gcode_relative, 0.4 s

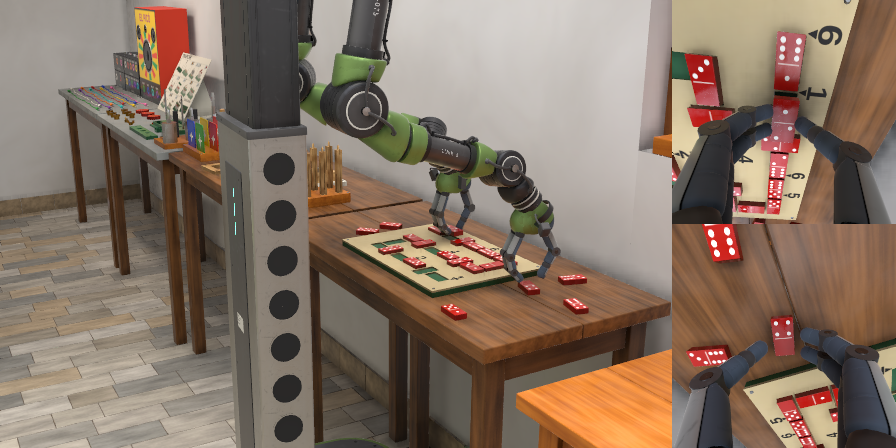R 378 -234 841, 0 0 -100, -99 17 0, 36, tips 0 -27 145, 12 26 147, -12 26 147. L 382 104 847, -1 0 -100, 99 11 0, 23, tips 0 20 145, 12 -19 147, -12 -20 146. Base. Camera -585 -1649 1452, 34 90 -29, 93 -36 -2

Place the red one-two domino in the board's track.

T1 G91 G1 X0.2 Y1.0 Z-3.4
T2 G91 G1 X-0.7 Y-0.1 Z-2.1 A-0.3 B0.0 C0.0 S8.0
